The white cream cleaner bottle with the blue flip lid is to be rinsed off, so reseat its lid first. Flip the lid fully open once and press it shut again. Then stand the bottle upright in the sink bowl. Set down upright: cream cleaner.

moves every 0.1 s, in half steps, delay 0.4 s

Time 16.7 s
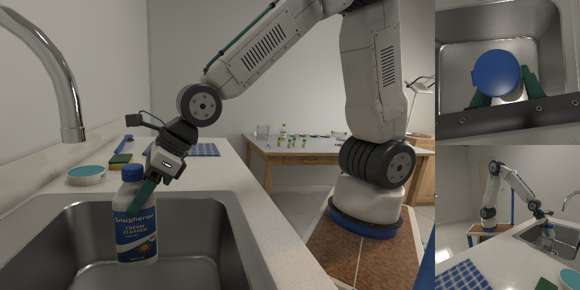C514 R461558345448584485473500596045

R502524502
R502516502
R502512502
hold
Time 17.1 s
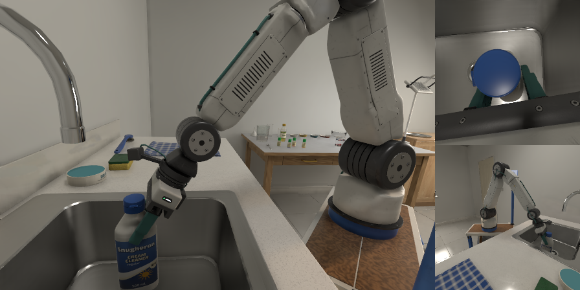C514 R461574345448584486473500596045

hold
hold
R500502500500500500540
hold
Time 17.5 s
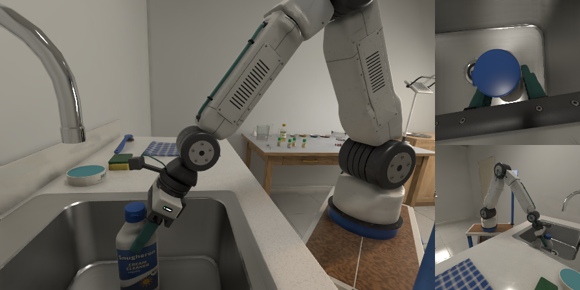C514 R462577345448584485473500596045

hold
hold
hold
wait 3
R502498500
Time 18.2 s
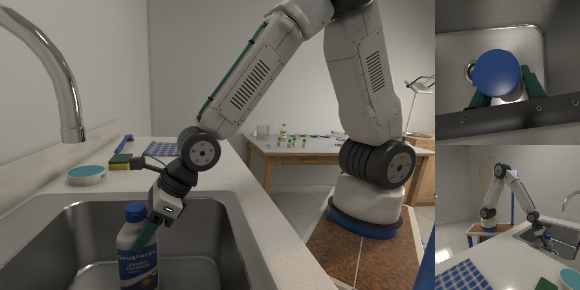C514 R462577345448584485473500596074

R506486502
R510470503
R518448505
R526432507
R534422508
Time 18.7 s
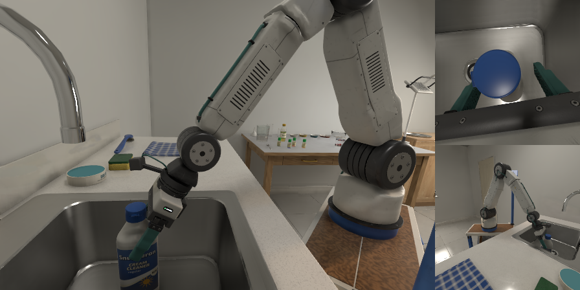C514 R462577345448584485473500596085

R541420512
R545420514
R547424514
R547432514
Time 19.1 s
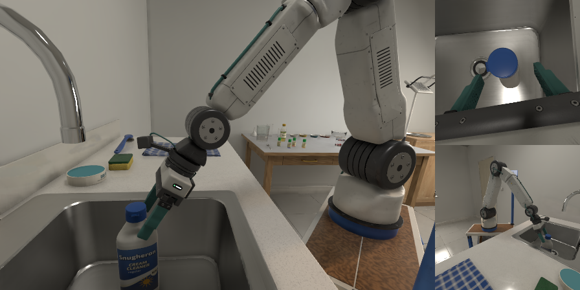C514 R468562346448584485473500596085

R541442512
R532454508
R522466507
R512482503
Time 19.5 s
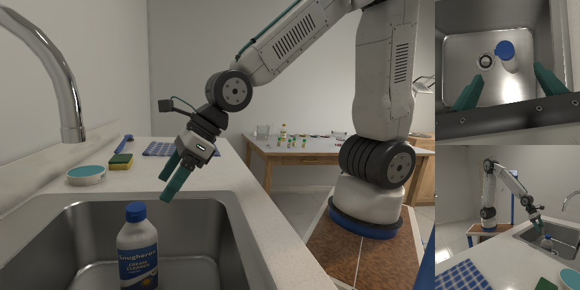C514 R477547349448584485473500596085

hold
hold
hold
hold
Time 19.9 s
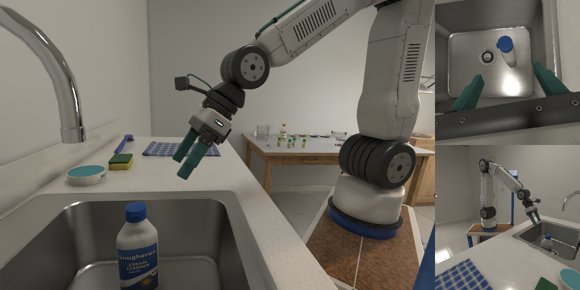C514 R483537351448584485473500596085

hold
hold
hold
hold
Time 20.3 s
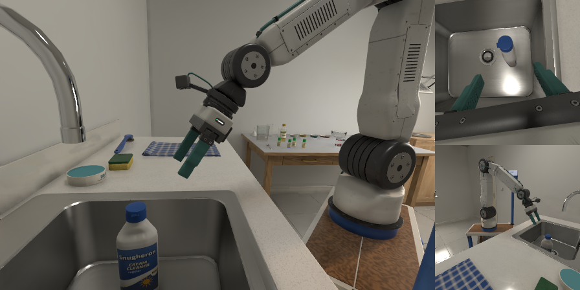C514 R483537351448584485473500596085

hold
hold
hold
hold
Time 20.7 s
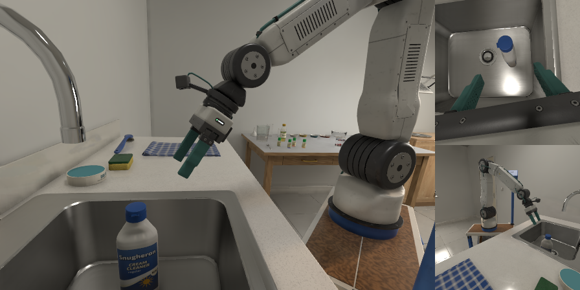C514 R483537351448584485473500596085

done
